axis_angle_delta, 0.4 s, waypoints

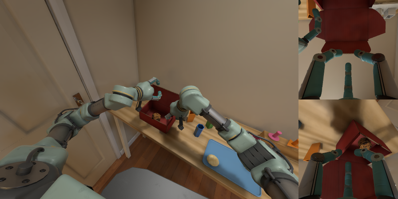R 557 80 122, 34 25 -91, 12 94 31, 37, tips 0 -26 146, 23 13 146, -23 13 146. L 571 194 267, 89 -23 -39, 3 89 -45, 37, tips 0 26 147, 22 -13 146, -24 -14 146. Base. Head 23 41. Camera 104 35 627, 69 29 -66, 39 -92 0

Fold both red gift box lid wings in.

right position: 1.3 -7.2 6.7; rotation: -0.06 -0.59 0.81 2.9; gripper: 3.6; thumb: 0.0 0.0 0.0; index: 0.0 0.1 0.0; middle: 0.0 0.0 0.0
left position: 5.6 7.3 2.7; rotation: 0.36 0.46 -0.81 29.3; gripper: 3.6; thumb: 0.0 0.0 0.0; index: 0.0 0.0 0.0; middle: 0.1 0.0 0.0
base: 0.0 0.0 0.0
